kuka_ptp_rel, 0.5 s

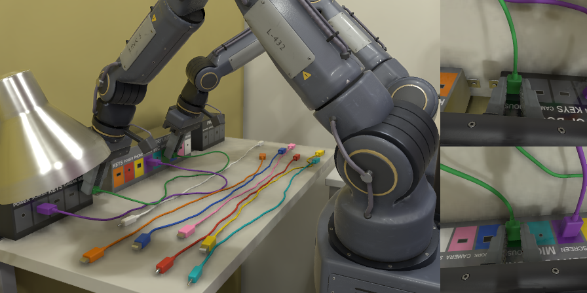R joints -1 47 19 89 -63 42 54, 602 -109 50, 42 0 -91, -1 100 0, 17. L joints -12 42 -10 90 -29 30 24, 601 184 51, 40 0 -92, 1 100 1, 17. Torso joints 537. Base. Camera -3 818 345, 43 -87 -25, -89 -45 0

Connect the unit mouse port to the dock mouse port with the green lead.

R: PTP_REL {A1 -0.12, A2 -2.24, A3 0.48, A4 3.28, A5 1.76, A6 1.49, A7 0.10}
R: GRIP(0.0)
L: PTP_REL {A1 -1.07, A2 -2.36, A3 -0.54, A4 3.68, A5 -0.05, A6 0.79, A7 0.67}
L: GRIP(0.1)
SET_base({forward 1.8, left 0.2, turn_left -0.01})
